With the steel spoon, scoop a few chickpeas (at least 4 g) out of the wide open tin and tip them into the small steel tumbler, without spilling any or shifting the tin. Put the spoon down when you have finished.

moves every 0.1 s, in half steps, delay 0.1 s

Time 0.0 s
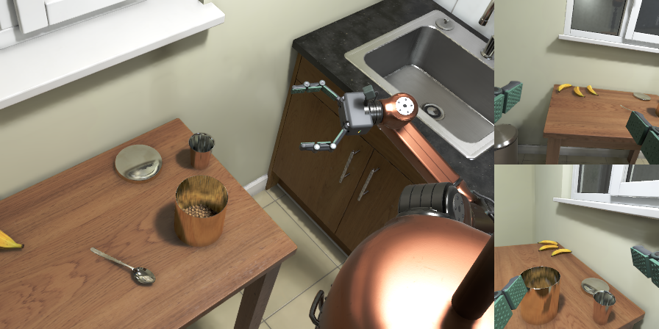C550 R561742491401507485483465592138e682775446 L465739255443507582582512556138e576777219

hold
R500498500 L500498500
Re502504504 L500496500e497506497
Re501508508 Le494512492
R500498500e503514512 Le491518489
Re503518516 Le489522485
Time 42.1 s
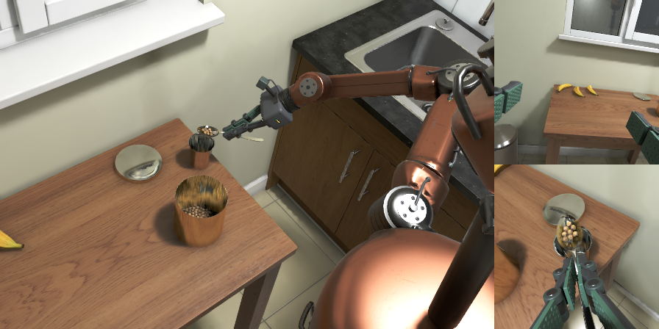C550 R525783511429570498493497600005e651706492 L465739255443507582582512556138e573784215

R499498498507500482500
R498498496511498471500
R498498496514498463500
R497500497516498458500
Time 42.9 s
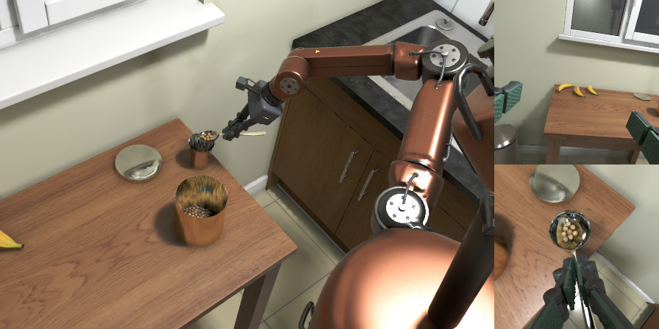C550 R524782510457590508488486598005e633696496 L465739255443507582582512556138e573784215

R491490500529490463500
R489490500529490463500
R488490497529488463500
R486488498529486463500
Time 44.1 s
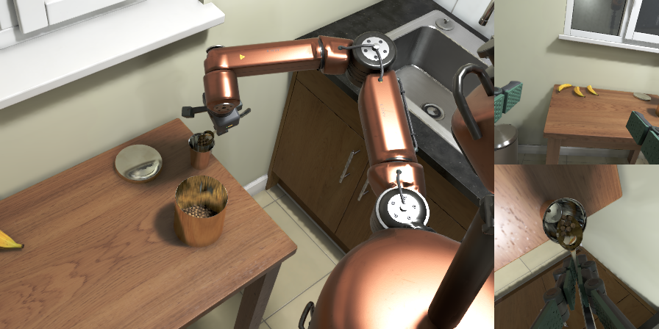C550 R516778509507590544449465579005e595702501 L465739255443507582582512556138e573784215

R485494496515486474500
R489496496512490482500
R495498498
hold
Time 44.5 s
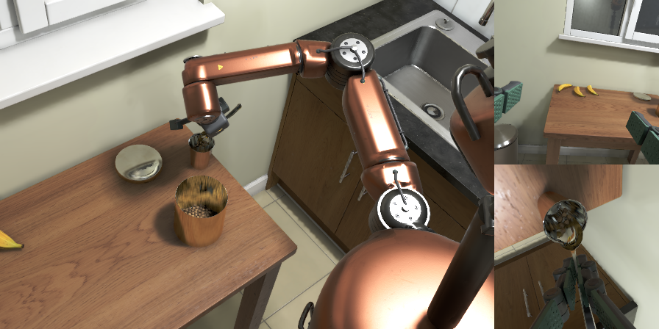C550 R514777509517583553437468571005e584702499 L465740255443507582582512556138e573784214

hold
hold
hold
hold
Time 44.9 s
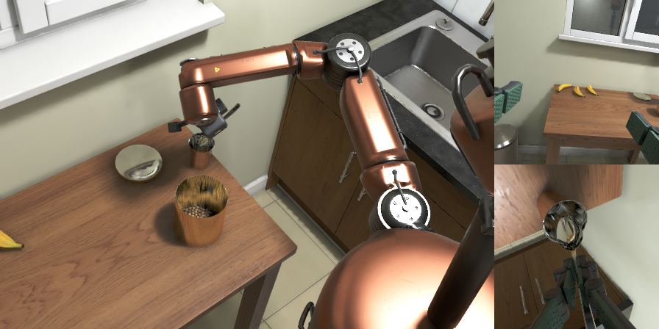C550 R513777509517582554436468570005e582702499 L465739255443507582582512556138e573784214

hold
hold
R502492499498502501500
R504484498497502503500
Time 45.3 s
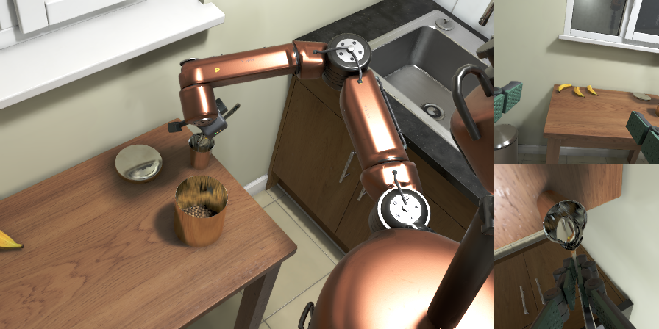C550 R513777509517582554436468570005e582702499 L465739255443507582582512556138e573784214

R499474494493504510500
R494470487488504516500
R483474472480502524500
R472484462475500528500
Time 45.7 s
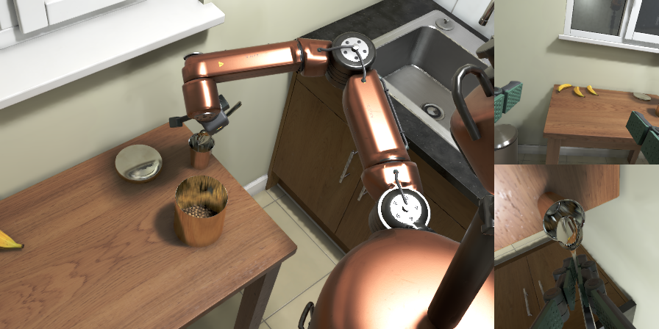C550 R513774508515585551439467572005e585701499 L465739255443507582582512556138e573784214

R457502447470494531500
R444518437466490533500
R436530430464486533500
R430534426464486533500
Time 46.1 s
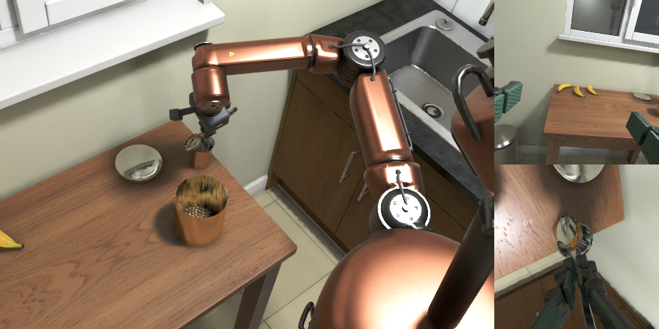C550 R506774499497594535442470576005e591701500 L465739255443507582582512556138e573784215

R430538426464484533500
R427540425462484532500
R427546430461484530500
R424552433459482527500
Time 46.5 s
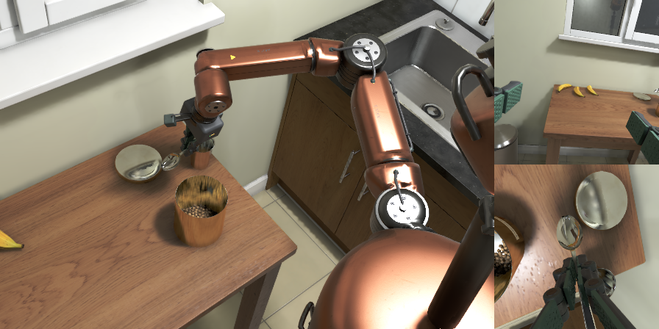C550 R494780487478596514441475577005e591704501 L465739255443507582582512556138e573784214

R424556437460480522500e472532501
R423560440458478519500
R422564443456478515500
R423568445456478515500
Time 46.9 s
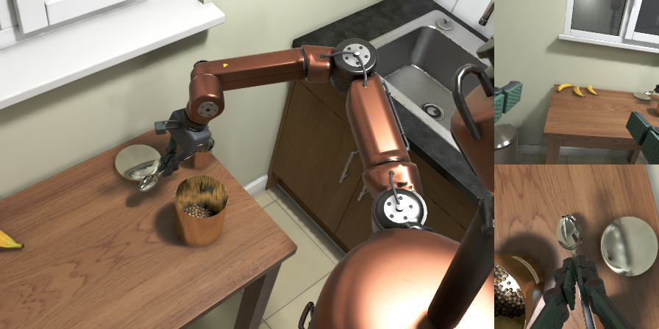C550 R482789476467594489434486574005e586711501 L465739255443507582582512556138e573784214

R427572449458480514500
R436576454463482514500
R450574466469486514500
R464572474475490513500
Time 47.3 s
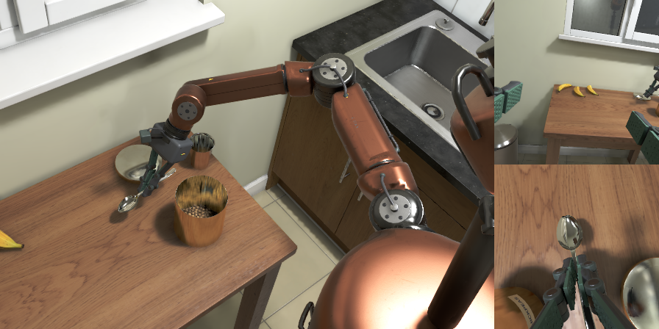C550 R471799468464587466427497569005e579721501 L465739255443507582582512556138e573784214

R480562485484494509500
R491550491490498507500
R498532496
R499518498499500503512
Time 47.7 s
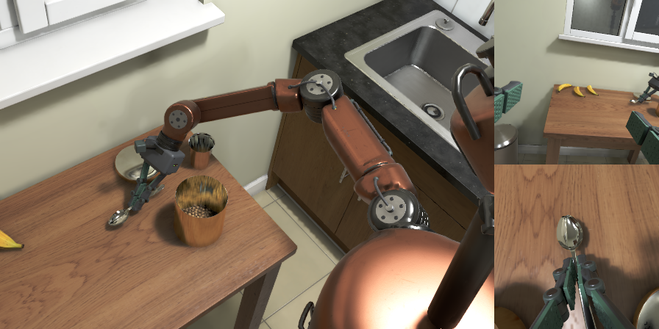C550 R466810465461580454424501565005e576733500 L465739255443507582582512556138e573784214

R500508500
hold
hold
hold
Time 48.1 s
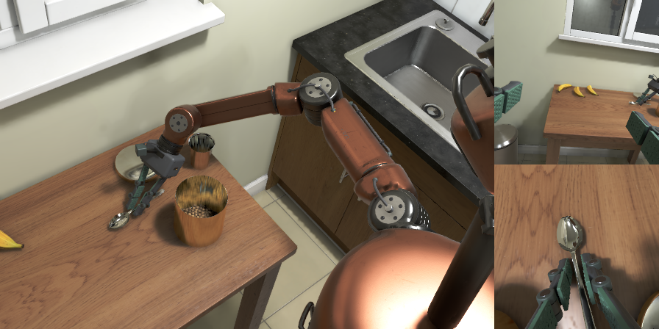C550 R466812465460580454424500565018e576734500 L465739255443507582582512556138e573784215

hold
hold
R501492502500500500540
R503482503500500500540
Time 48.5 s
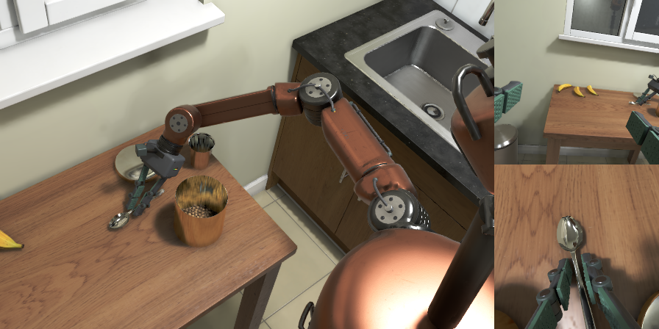C550 R466812465460580454424500565018e576734500 L465739255443507582582512556138e573784215

R504462505500500500540
R508444508500500500540
R509426509500500500536
R510414513
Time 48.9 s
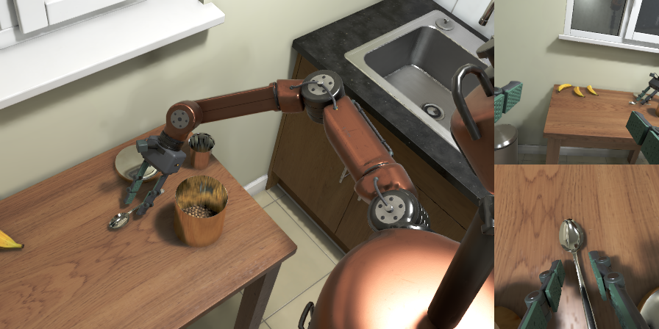C550 R467806466460580454424500565047e578730501 L465739255443507582582512556138e573784215

R513412514
R512416512e519454504
R509432511
R508452508
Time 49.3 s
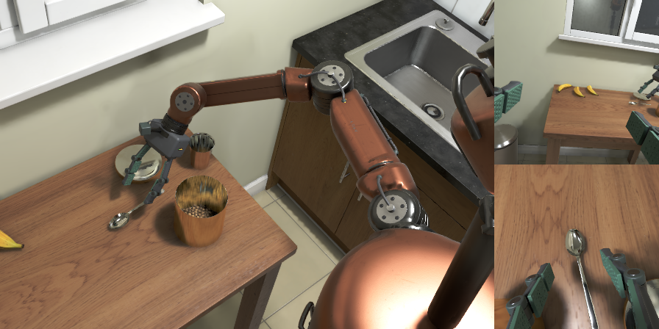C550 R469792468460580454424500566070e581722502 L465739255443507582582512556138e573784215

R504474505
hold
hold
hold
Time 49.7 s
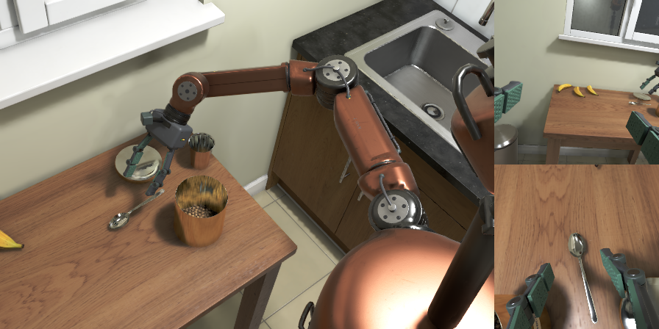C550 R470787469460580454424500565070e582721502 L465739255443507582582512556138e573784215

hold
hold
hold
hold
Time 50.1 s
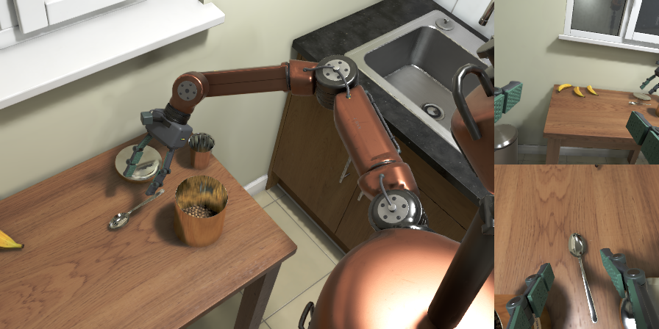C550 R470787469460580454424500565070e582721502 L465739255443507582582512556138e573784215

hold
hold
R500498500
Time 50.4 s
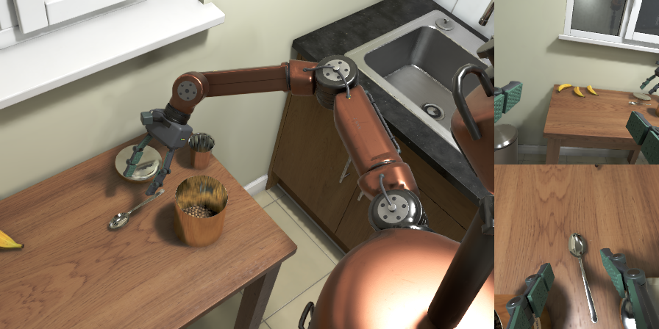C550 R470787469460580454424500565070e582721502 L465739255443507582582512556138e573784215

done
